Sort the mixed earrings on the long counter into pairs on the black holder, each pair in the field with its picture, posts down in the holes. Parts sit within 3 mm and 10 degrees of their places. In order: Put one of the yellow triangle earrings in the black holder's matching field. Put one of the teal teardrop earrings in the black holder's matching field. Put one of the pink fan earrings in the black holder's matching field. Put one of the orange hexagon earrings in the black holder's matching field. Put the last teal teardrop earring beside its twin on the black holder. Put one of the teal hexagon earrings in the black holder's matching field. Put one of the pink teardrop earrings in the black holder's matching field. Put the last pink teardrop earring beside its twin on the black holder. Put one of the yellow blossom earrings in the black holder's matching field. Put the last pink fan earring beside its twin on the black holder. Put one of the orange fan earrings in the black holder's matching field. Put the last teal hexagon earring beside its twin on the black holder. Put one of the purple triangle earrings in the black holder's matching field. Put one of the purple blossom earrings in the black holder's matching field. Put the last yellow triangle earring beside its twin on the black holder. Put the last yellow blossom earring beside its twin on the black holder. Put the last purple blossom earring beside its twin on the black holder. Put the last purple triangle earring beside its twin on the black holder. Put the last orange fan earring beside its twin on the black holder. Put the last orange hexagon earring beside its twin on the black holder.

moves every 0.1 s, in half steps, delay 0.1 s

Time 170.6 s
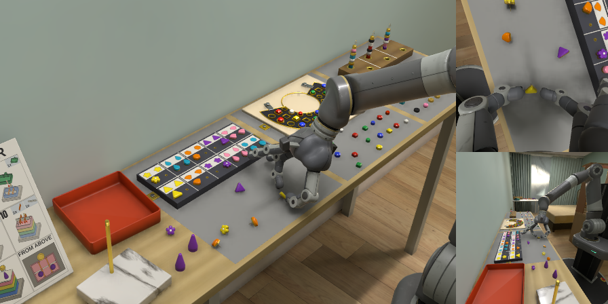C536 R540734526460591489457492590028t500473658i530624657m500525661r470625657e628622472

R500506500e490498495
Re490498495
hold
hold
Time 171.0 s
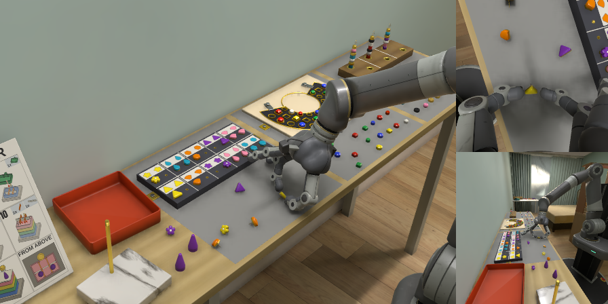C536 R540735526460591490457491590028t500473658i530624657m500525661r470625657e625621471

hold
Rt500505500m500494499
hold
hold
Rt500503500m500495500
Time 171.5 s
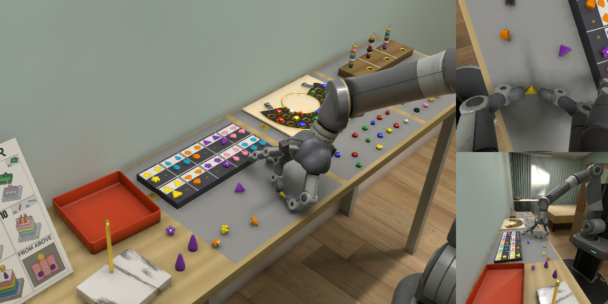C536 R540736526460591490457491590022t500476658i530624657m500521660r470625657e625621471

Rt500503500m500495500
Rt500498500m500499500
Rt500500499i500497503m500498498r500496503
Ri500494505r500493506
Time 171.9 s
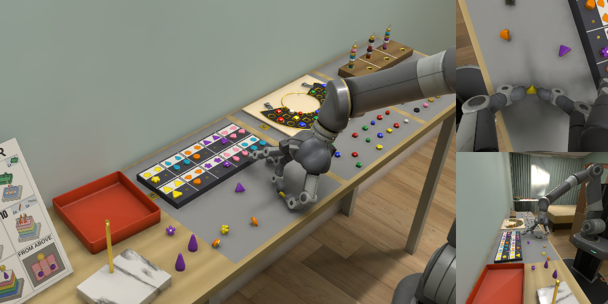C536 R540735526460591490457491590017t500478658i530624657m500518661r470625657e625621471

Rt500502499i500493506m500497499r500493506
Rr500495504
Ri500495504r500495504
Ri500496503r500495504
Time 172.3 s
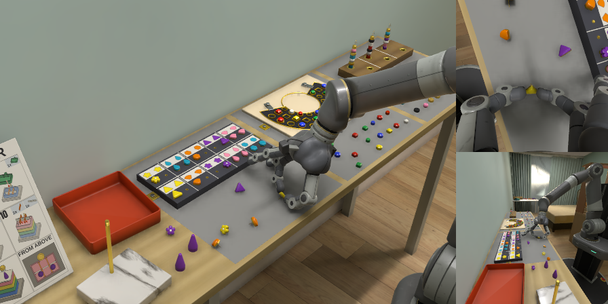C536 R540736526460591490457491590017t500477658i530618663m500518660r470618662e625621471

R500494498e491496491
R500482498e478492474
R500464500e466488455
R500442502
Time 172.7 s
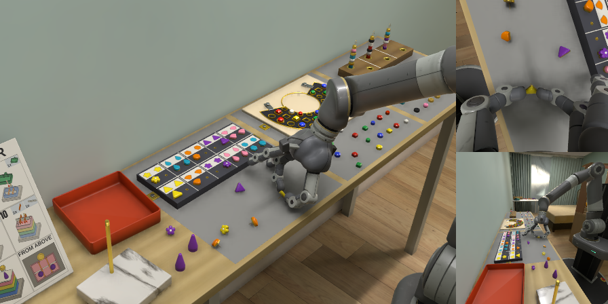C536 R540734526460591490457491590017t500477658i530614665m500518660r470614665e623620468

R498434500500504498500
R494448497500510496500
R486468495501518494500i500498501r500499500
R480484496501532492500e413510425
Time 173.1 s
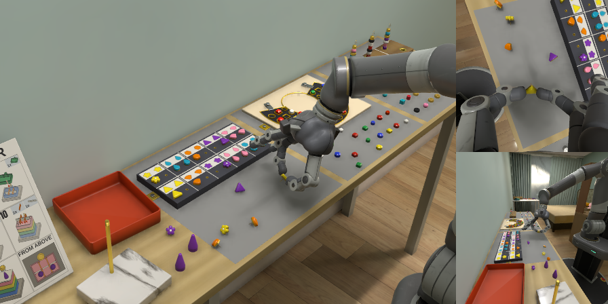C536 R539721526461592492461491592017t500477658i530614665m500518660r470614666e608618451

R474494496503542488500
R468500497503550484500
R462502497500558482500
R460500497498562482500
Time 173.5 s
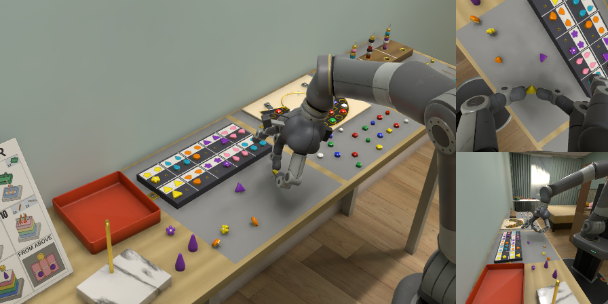C536 R534719525469595505490492599017t500477658i530612666m500518660r470613666e587622434

R460498499496564482500
R456500498494568480500
R452502500490576479500
R448502500486582481500
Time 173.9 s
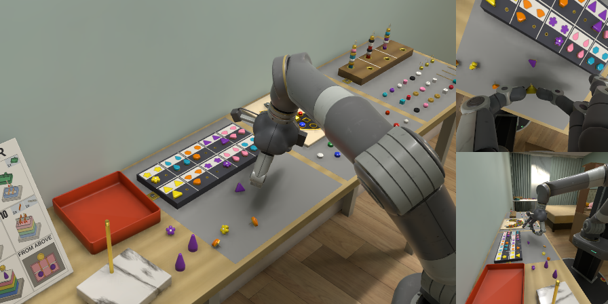C536 R525719525489598513539492592017t500477658i530612666m500518660r470613666e561638422

R448500502483582483500
R450500502479582486500
R450500504477584490500
R450500504475584494500e459544586
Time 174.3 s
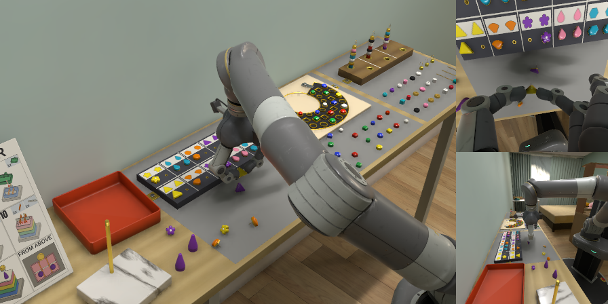C536 R514719525508600501586492551017t500477658i530612666m500518660r470613666e541654431

R452500504474582498500e471536585
R454498504472582502500e482526576
R456496504472584506500
R456498502475582510500e497510538
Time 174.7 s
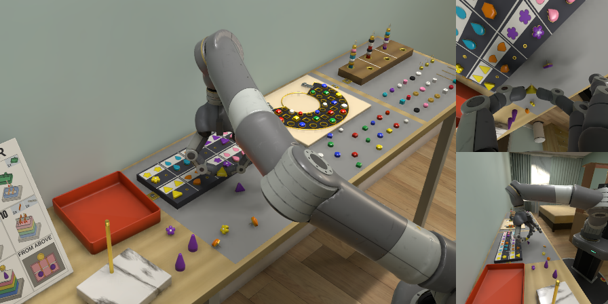C536 R503720525505597477599493489017t500477658i530612666m500518660r470613666e533663449

R456498500477582516500e501500516
R460496499481580518500e497502492
R462496499485574517500e486522473
R466496497488566519500e482530459
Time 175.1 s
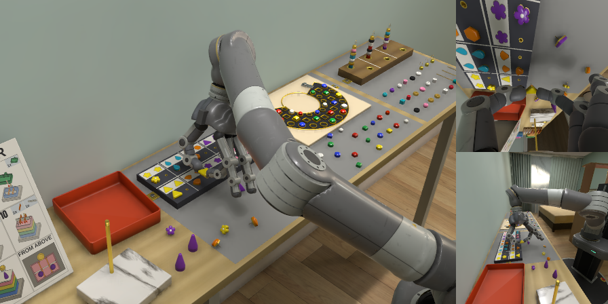C536 R492720525478591466574493433017t500477658i530612666m500518660r470613666e532666453

R472498496491556517500e480534458
R480502498495544514500e479540462
R486514499497530510500e479546470
R490524499499518506500
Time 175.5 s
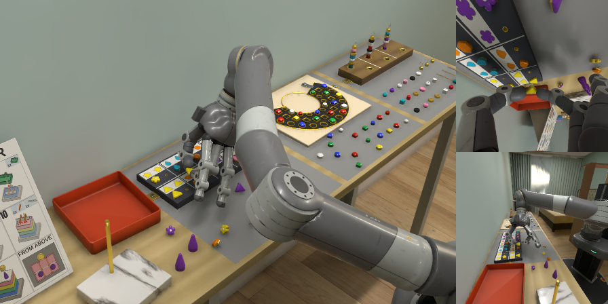C536 R485720525453585475539494408017t500477658i530612666m500518660r470613666e527674444

R494532499500508504500
R498532500
R502520502
R502510500500500500500
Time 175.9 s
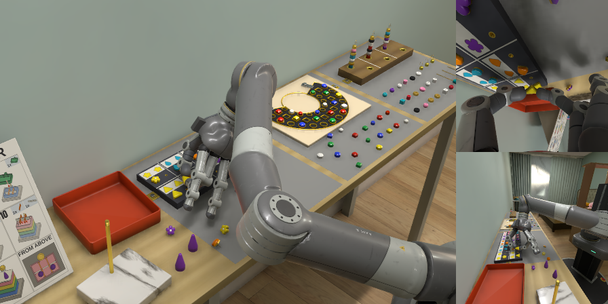C536 R483726524449583479531495405017t500477658i530612666m500518660r470613666e524682441

hold
hold
hold
R500504500497500494500
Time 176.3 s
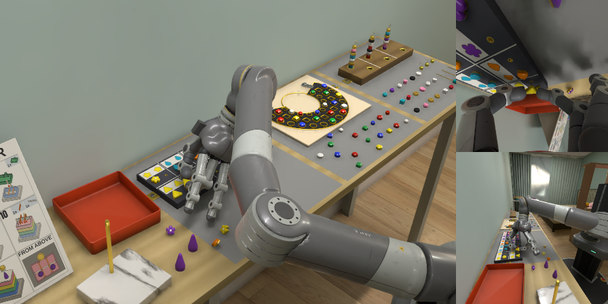C536 R483728524449583479531495405017t500477658i530612666m500518660r470613666e524683441

R500508500497502490500
R500510500497502492500
R500510500499500494500
R500510502
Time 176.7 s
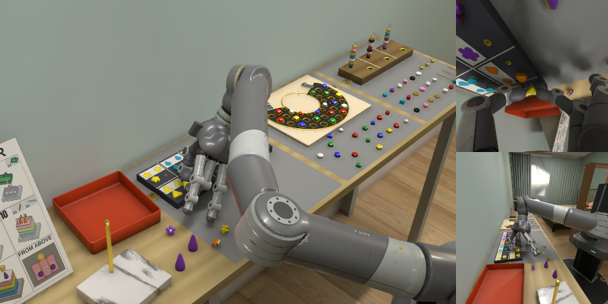C536 R483730524453586478530492405017t500477658i530612666m500518660r470613666e524684442

R500508500
hold
hold
hold
Rt500501500m500499500
